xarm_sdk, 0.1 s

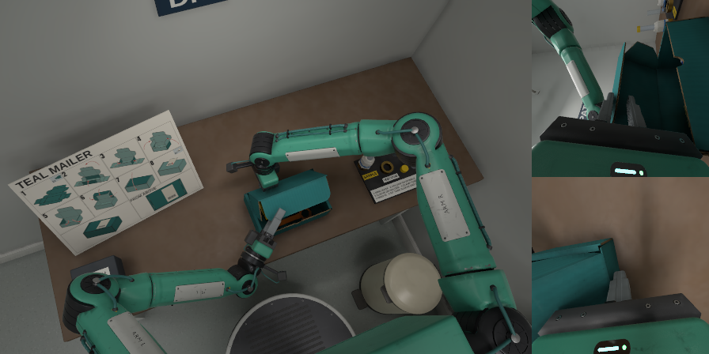R 599 -46 56, -14 1 -99, 99 2 -14, 0. L 478 -40 159, 62 -75 21, 33 0 -95, 25. Base. Camera 270 161 1163, 30 -19 -94, -36 -93 8
right.set_servo_cartesian([599.1, -46.3, 55.5, -171.8, -0.5, 91.3])
right.set_gripper_position(0)
left.set_servo_cartesian([477.9, -40.2, 159.3, -77.4, 14.4, -137.3])
left.set_gripper_position(191)
base.move(0.0, 0.0, 0.0)

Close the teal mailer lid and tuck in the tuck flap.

right.set_servo_cartesian([597.8, -46.7, 53.5, -171.9, -0.5, 91.3])
right.set_gripper_position(3)
left.set_servo_cartesian([479.5, -39.8, 151.8, -84.0, 7.4, -138.6])
left.set_gripper_position(268)
